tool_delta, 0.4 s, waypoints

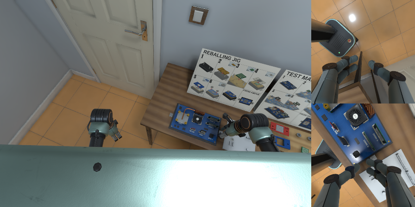R 361 770 200, -8 99 9, 79 1 61, 14, tips 0 -16 145, 12 15 146, -12 15 146. L -225 790 199, -3 100 -3, -62 1 78, 24, tips 0 21 145, 12 -20 147, -12 -20 146. Base. Camera 872, 0 90 44, 100 0 0

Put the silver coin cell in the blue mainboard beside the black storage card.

R435555507496490564499t500500500i500500500m500500500 L500500500501499501499t500500500i500500500m500500500 B500500500
